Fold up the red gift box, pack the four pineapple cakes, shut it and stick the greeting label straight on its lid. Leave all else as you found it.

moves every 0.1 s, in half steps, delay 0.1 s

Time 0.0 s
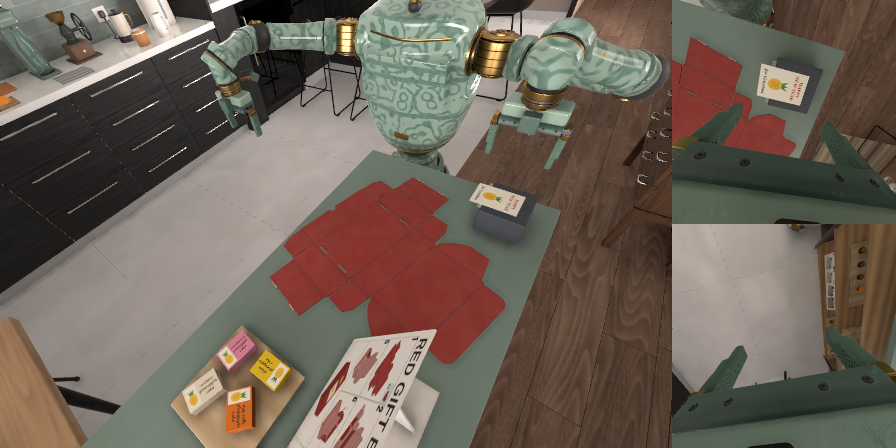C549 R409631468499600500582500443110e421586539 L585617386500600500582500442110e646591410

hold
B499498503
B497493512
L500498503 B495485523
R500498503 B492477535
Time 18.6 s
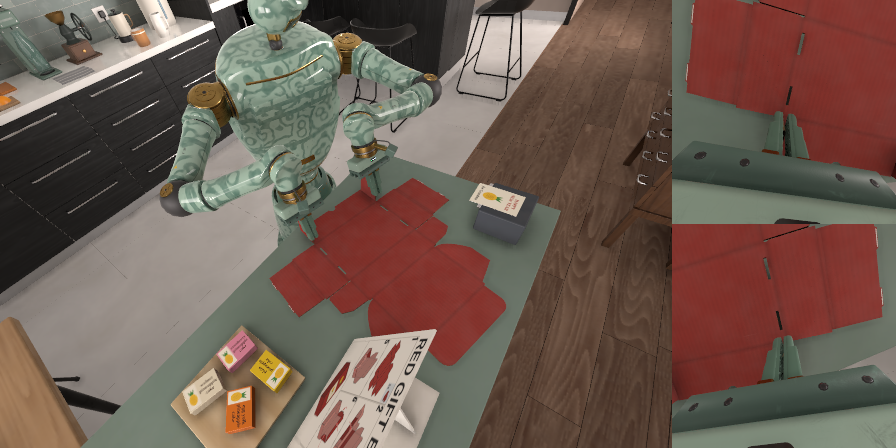C549 R465659374516597480422500437002e386624385 L510660413515597481422500437005e552618473

R508502491529502524500 L508502491529500524500
R508504491529500524500 L507504493529500524500
R507504490529500524505 L507504493531500523500
R505506491529500524500 L507506493531500523505
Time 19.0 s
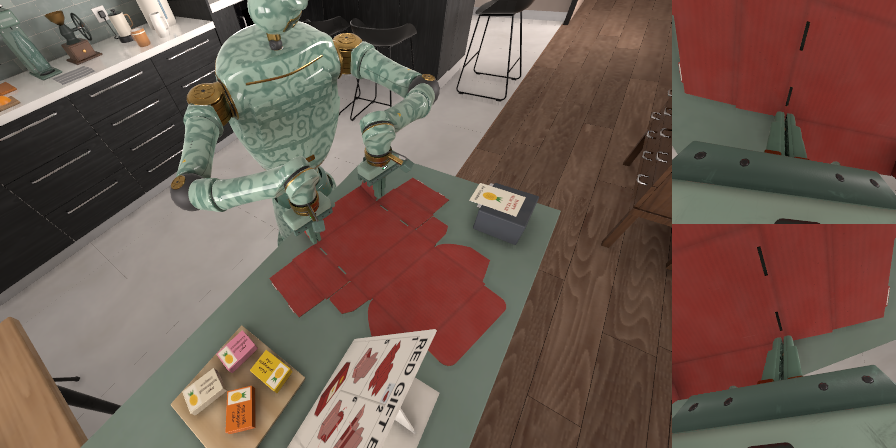C549 R467660372498600502422500437002e397618384 L511661410498600502422500438002e550617470

R505506491526500522538 L507506493526500522538
R503504494516502515500 L503504497518500513500
L500500500
R499496501500500500500
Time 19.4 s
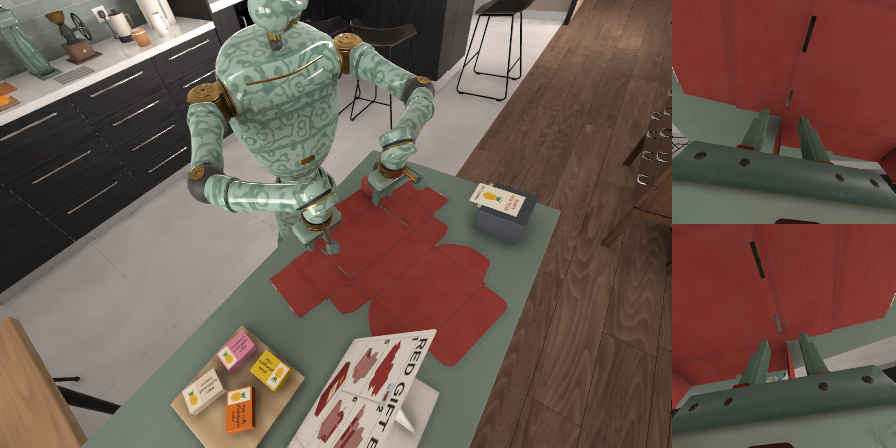C549 R468662370484596521422500438040e409614385 L513662409483596520422500438040e545615465

R500496500497500497503 L503496500497500497503
R506486484488500489500 L515486489487500491500
R513472468479500481500 L527472479475498485503
R517462461474500476500 L533462476469498480500
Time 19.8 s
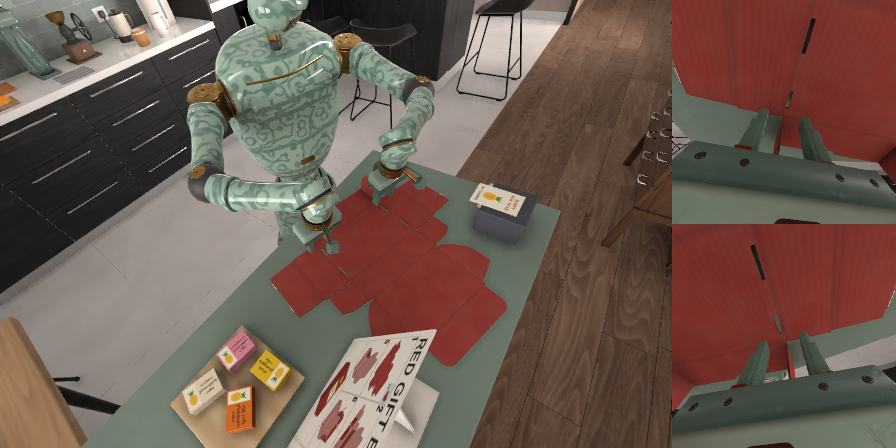C549 R469660369486597518422500438043e408614385 L514661408486597518422500438043e546615466

R517462461472500474505 L536460476468500479500
R517466458472502474500 L540464474469500480500e516502518
R518472451472502474500 L543472471469498480504
R520484443472502474500 L550486470469498480500
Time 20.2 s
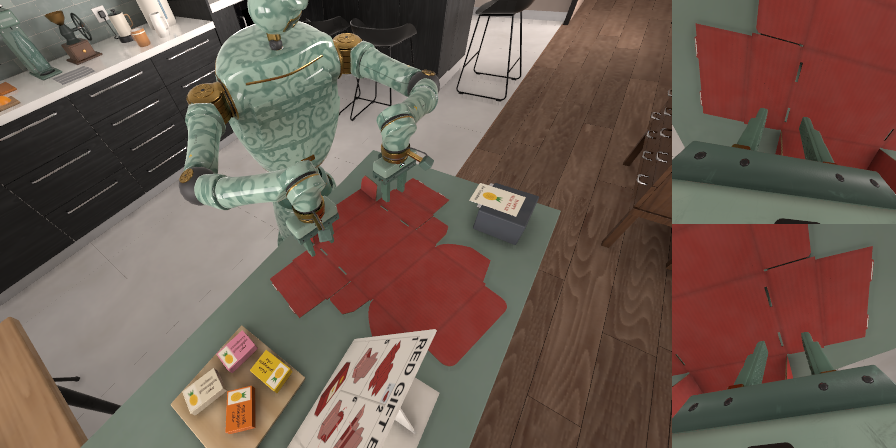C549 R473652359506600496422503438048e402615384 L523653402502600493422497437050e551614470

R521498433475502474500 L559498465471498481500
R524512418475502474500 L573514459471498481500
R526524410475502477503 L582526456471500481500
R526532410476502478500 L583532457472500483500
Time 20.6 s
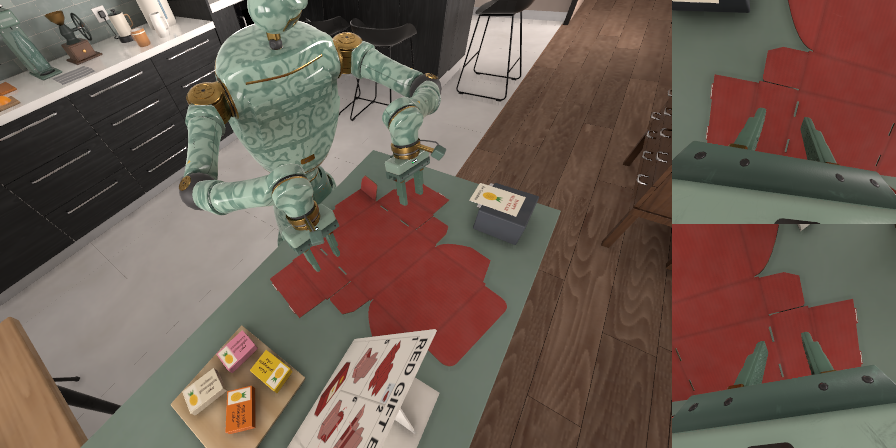C549 R478652344524595479422506438048e402622385 L536653393515595472422494437050e553621475

R524532418478500480500 L576530462477498484500
R515522443484500485500 L553522472483498489500
R507510471491500492500 L526510486490500493500
R502502491496502496500 L510504495
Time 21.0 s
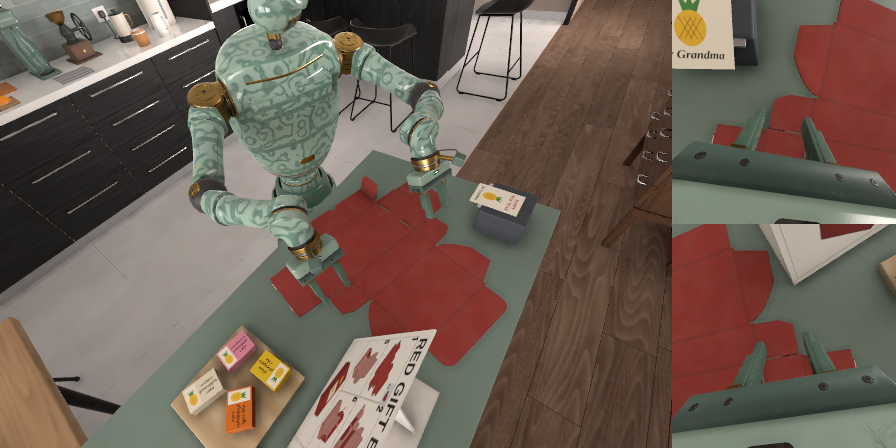C549 R482658330534588468422508437051e404625387 L549659386524588459422492438050e553626477

hold
hold
L499498501
hold
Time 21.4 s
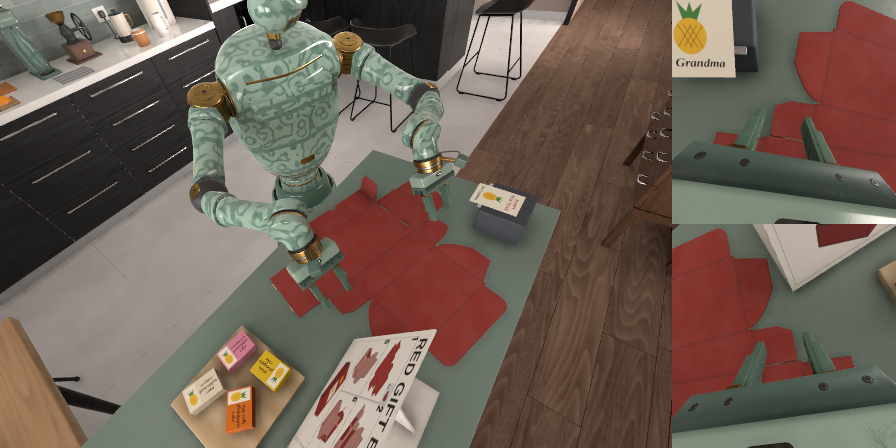C549 R482658329535587467422508438051e404626387 L550659386524587458422492438050e553626477

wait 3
L499498501
hold
hold
L499498501
hold
hold
R507530504500498500500 L495530493
R514558508500496500500 L491558486
R512558505 L493556490
